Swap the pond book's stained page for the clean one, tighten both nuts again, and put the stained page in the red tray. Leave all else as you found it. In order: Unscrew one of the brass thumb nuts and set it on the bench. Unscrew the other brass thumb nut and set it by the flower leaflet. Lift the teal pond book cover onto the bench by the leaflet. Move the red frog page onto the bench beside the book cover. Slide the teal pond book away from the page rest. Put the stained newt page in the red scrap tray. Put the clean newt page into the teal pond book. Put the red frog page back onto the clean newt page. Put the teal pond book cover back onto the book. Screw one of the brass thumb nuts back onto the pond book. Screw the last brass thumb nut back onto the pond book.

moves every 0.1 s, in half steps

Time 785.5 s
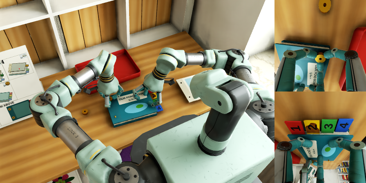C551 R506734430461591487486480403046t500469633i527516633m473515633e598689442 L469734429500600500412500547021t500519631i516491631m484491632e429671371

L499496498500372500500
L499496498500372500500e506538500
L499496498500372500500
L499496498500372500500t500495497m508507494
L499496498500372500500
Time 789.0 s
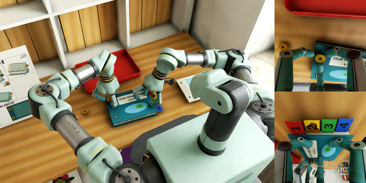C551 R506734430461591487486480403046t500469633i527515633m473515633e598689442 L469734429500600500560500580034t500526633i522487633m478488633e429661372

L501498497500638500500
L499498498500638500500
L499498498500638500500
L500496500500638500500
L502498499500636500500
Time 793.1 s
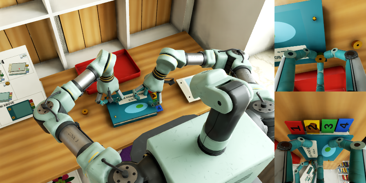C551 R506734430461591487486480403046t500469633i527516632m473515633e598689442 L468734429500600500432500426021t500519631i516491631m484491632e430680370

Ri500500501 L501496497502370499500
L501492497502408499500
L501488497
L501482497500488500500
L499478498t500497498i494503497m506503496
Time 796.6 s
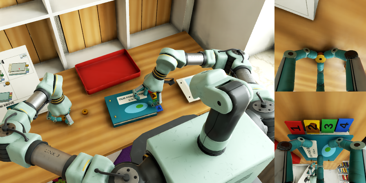C551 R506734430461591487486480403046t500469633i527516633m473515633e599689442 L420744409499600500526500596021t500519631i516492631m484491631e409667341

hold
R501490497 L502498499500502500500t500497498i495503497m505503497
R501476497497502499500 Lt500499499i498501499m502501499
R503464497497510497500 L501498497500504500500t500501500i501500500m499500500
R504460499494520496500t500501499 L501494497500504500500t500502500i502499500m498499500
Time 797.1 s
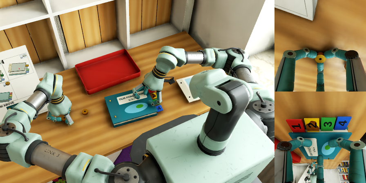C551 R506731430462592487484480403047t500467635i527516633m473515633e598687443 L420744409500600500528500596023t500520631i517491632m483491632e409667341

R506470500493532492500t500501498i500500499 L501480497500500500500t500503500i503498500m497499500
R507478502492538490500t500501498 L503462497500496500500t500504500i503498500m497498500
R509486501491540488500 L504440499t500510501i508495500m492495500
R509490501490540487500 L508428499500500500500t500508501m492495501
R508494499490540487500 L527424502501514497500i506496501
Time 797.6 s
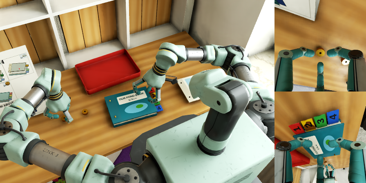C551 R508727430465593491460476411046t500469633i527516632m473515633e596685444 L420737409500600500527500596036t500528632i523488632m478488632e408663340

R507496502491540488500 L554432507505530496500
R507498502491540488500 L584456512508548493500
R510498503491540488500 L607480516510562492500
R509498501490542487500 L622496517509572490500
R507498502491542488500 L628500519511574489500
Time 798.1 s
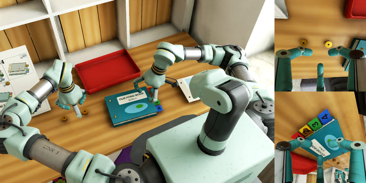C551 R509727431473596494431476432046t500469633i527516632m473515633e594684444 L438727412505600505559493581045t500531633i527485633m473485633e410659344

R507496502491540488500 L623500519511572489500
R507496502491540488500 L615502515509566490500
R509496501491538488500 L599500513507558491500
R507498502491538488500 L583500510507548491500
R507498502492530490500 L561500508506536493500
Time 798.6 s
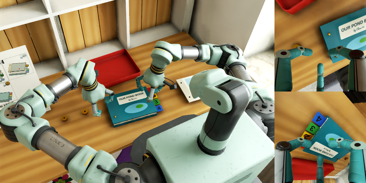C551 R511727431479598494413479455046t500469633i527516632m473515633e591684444 L460728415514599506587484546045t500531633i527485633m473485633e415661353

R504498500495524493500 L543500505505526496500
R502498499497514497500 L524498501
hold
R501498497 L504498499
L501498497500500500500
hold
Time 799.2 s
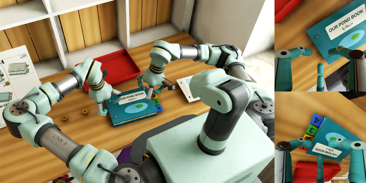C551 R511727432482598494407481468046t500469633i527516632m473515633e590684444 L468728417518598506593481532045t500531633i527485633m473485633e417661356

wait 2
R501508497 L502508499
R499520498 L503520501
R499532498 L504534500500502500500
R499536498 L504536500
R501534497 L504534499
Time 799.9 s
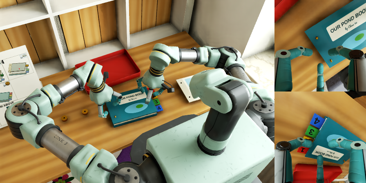C551 R511732432482598494407481468046t500469633i527516632m473515633e590687443 L468733417518598506593481532045t500531633i527485633m473485633e417664357

R500528496 L504528499
R501516497 L504516499
R499508498
R495500498 L507498502
R490498495 L511498502
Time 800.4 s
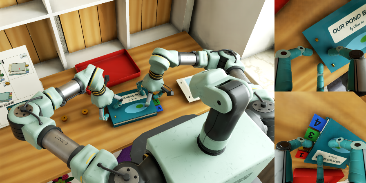C551 R511736431482598494407481468046t500469633i527516632m473515633e590690442 L468737417518598506593481532045t500531633i527485633m473485633e417667357

R486496492 L517498504
R486494492 L517496504
R489488494 L511486502
R494478496t500501500 L509476501
R497470497t500503499 L506470500
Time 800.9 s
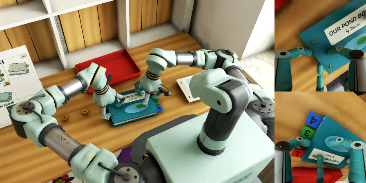C551 R508735431482598494407481468049t500465634i527516632m473515633e588689443 L471736418518598506593481532047t500531633i527483633m473483633e419666359

R499466498t500505498 L504468499i500502499
R499464498t500506498 L504466499
R499464498 L504464499i500503499m500503499
R499472496t500507497 L504472499
Li500504499m500504499
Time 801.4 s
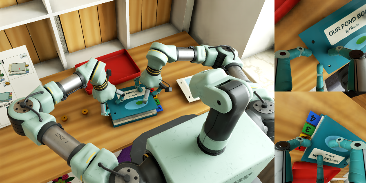C551 R508728431482598494407481469048t500466634i527516632m473515633e587685444 L471729418518598506593481532047t500531633i527483633m473483633e418662359

Rt500507497
Rt500507497
Rt500508497 Li500504500m500505500
R496496495 L503494497
R484488487t500508496 L493488488i500505500
R469482476t500508497 L478482476m500505499
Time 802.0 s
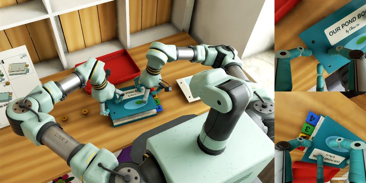C551 R508727430482598494407481469047t500467633i527516632m473515633e586685444 L470728417518598506593481532047t500531633i527483633m473483633e418662358

R445476459502498499500 L454478460
R427478445502496499500t500509497 L435478444500498500500i500505499m500506499
R410484434500494500500 L420484432500496500500
R401490429501492502500t500509498 L415490424500494500500i500506499
R398494426501492502500 L412496423499494498500
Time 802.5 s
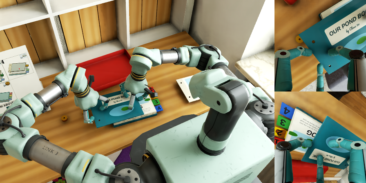C551 R494724420483598493408482466047t500468633i527516632m473515633e569683442 L455725406517598507592481534046t500531633i527484633m473484633e409659342

R398496426501492502500 L413496420499492498500
R398496426499492503500 L411496421500492500500
R399496428499492503500 L413496420500494500500
R399494428501492502500 L414498422500494500500
R399496428501492502500 L414498422500494500500
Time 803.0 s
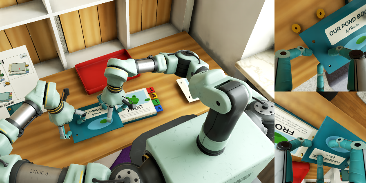C551 R470724403484598492410482461047t500468635i527516632m473515633e546682433 L433725387518598508590480540046t500531633i527485633m473484633e403660318

R399500428501492504500 L414500422500494500500m501506499
R401508427500492504500 L415508424498494501500
R409528432 L422530432
R420550439499496503500t500509497 L434552440498496501500
R441566452 L451568457
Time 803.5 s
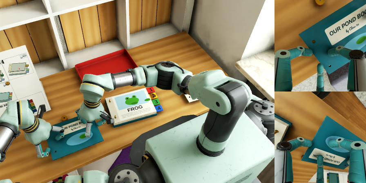C551 R451731390484598492411482457047t500468635i527516632m473515633e528682419 L414731372517598508588481543046t500531633i527485633m473484633e402662299

R458568465501498502500 L469570469
R477558479t500510496 L487560484
R489544487 L499544492m500506499
R495524493 L506524498
Li500504500
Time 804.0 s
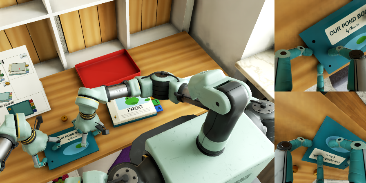C551 R447742387484598492412482457047t500468635i527516632m473515633e524689412 L410742369517598508588481544046t500531633i527485633m473485633e403666296

Lm500505499
hold
Rt500509497
hold
R498500494 L509500501
R498504494 L507504502
R503504497 L504504499
R509502501 L499500496i499503499
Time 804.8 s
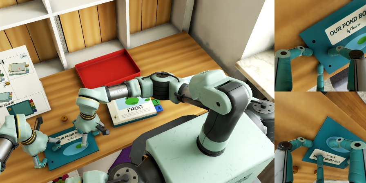C551 R447742387484598492412482457045t500470634i527516632m473515633e524690412 L410743369517598508588481544046t500531633i527485633m473485632e403666296

R514502503 L493496494
R514498503t500505498 L491494493m500504499
R511486502t500502499 L493484494m500502499
R509472501t500498500 L499472496i500498500
R513458506t500494501 L507458502m500498500
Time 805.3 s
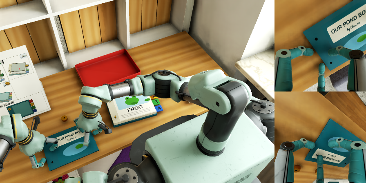C551 R449740388483598492412481456042t500475632i527516632m473515633e526690414 L408741368517598508588481544044t500531633i526487632m473489631e403666295

R520448512t500494501 L517446511i500497501m500496501
R533432524501500502500t500495500 L532430522503500501500
R547420533503500503500 L548418535505502502500m500497501
R569424546511502506500 L569422550511504506500e498474533
R588440554518504508500 L587438563517506511500e497476542
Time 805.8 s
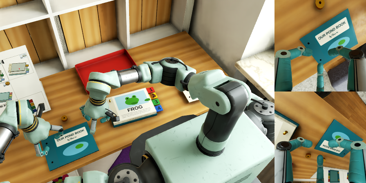C551 R458726394481598496412481456046t500469633i527516632m473515633e532681423 L417726375515598512589481542046t500531633i526484633m473485633e403662297

R601462561522506513500 L597458572522506513500
R607478566522508513500 L603474576524506512500
R607486570519508510500 L604484580518508508500
R607492570510508505500 L605490582510508505500
R605498571499508498500 L603498582500508500500
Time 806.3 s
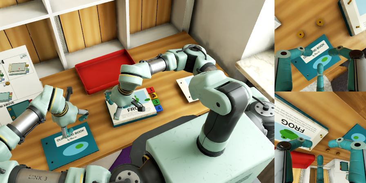C551 R481722410473596510411480459046t500469633i527516632m473515633e553679437 L439722393509597524592483534046t500531633i526484633m473485633e402659313

R606504573489508494500 L601502583492508495500
R604508573481508490500 L601508583482508492500
R604512573476508488500 L601514583476508488500
R598514569477506490500 L597520578477506490500
R589520562481504490500 L588524571482504492500
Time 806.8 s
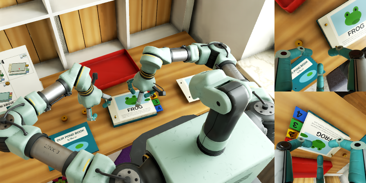C551 R503724426480598497408480467046t500469633i527516632m473515633e578681444 L460725411516598509593481532046t500531633i526484633m473485633e410659344

R568522549489502494500 L570524552490502495500
R549520532 L550520534
R528514517 L526512518
hold
L502500499
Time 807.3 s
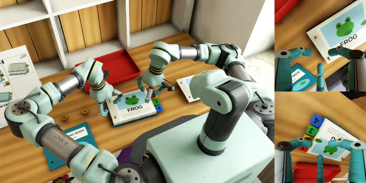C551 R511728431482598494407481468046t500469633i527516632m473515633e590683444 L468729417518598506593481532046t500531633i526484633m473485633e417662357

hold
hold
hold
R499508498 L502508499
R499520498 L504520499
R497532497 L504532499
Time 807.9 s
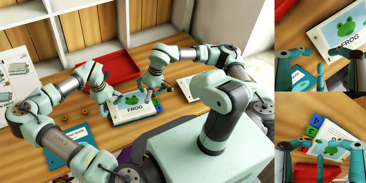C551 R511730431482598494407482468046t500469633i527516632m473515633e590684444 L469731417518598506593481532046t500531633i526484633m473485633e417663357

R497534497 L504536499
R497532497 L502534499
R499526496501500502500 L504528499
R499516498 L504518499
hold
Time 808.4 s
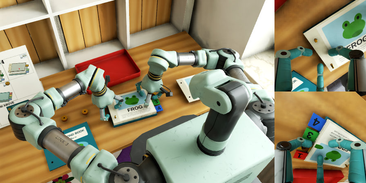C551 R510737431482598494407481468046t500469632i527516632m473515633e590689443 L469738417518598506593481532046t500531633i526484633m473485633e418668357

R495498498 L507500502
R492498495 L511496502
R486498492 L517496504
R486496492 L517496504
R489490494 L511490502
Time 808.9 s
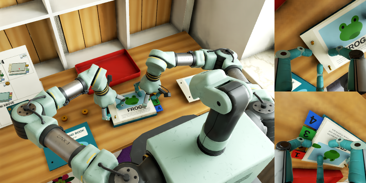C551 R508737431482598494407481468048t500467633i527516632m473515633e588689443 L471738418518598506593481532047t500531633i526483633m473483633e419668359

R494482496 L507482502i501501500
R497476497t500503500 L506474500m500503500
R499472498t500505499 L504470500i501503499
R499470496 L504470499
R499470496t500506498 L504470499i501504499m500504499
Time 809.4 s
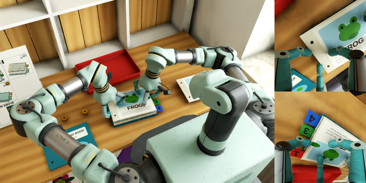C551 R508732430482598494407481468049t500465634i527516632m473515633e587686444 L471733418518598506593481532047t500531633i527483633m473482633e419665359

R499468496t500507497 L504470499
R499468498 L506468498i501504499m500505499
R499476498t500508496 L506476498
Lm500505499
Rt500508496 Li500505500m500505499
